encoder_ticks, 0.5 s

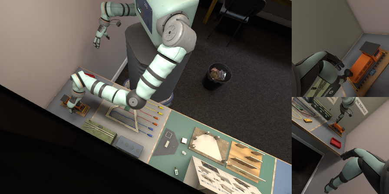R joints -18 14 -13 142 44 -94 20, 282 -182 123, 0 0 -100, 90 43 0, 81, tips 13 -10 103, 18 89 104, 3 90 105. L joints 46 28 -50 82 43 -101 116, 555 169 85, 0 0 -100, -85 -53 0, 21, tips 8 -23 103, 18 -55 105, 3 -56 105. Torso joints 271. Base. Camera 370 576 932, -21 -34 -92, -91 41 6
1841,2212,1906,3661,2547,977,2278,81,13,-10,103,18,89,104,3,90,105,2571,2371,1477,2980,2535,900,3365,21,8,-23,103,18,-55,105,3,-56,105,271,0,0,2048

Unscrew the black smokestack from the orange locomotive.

1842,2211,1906,3660,2547,976,2278,81,13,-10,103,18,89,104,3,90,105,2599,2421,1422,2988,2531,1119,3114,22,13,-21,104,18,-55,105,3,-57,105,272,0,0,2048
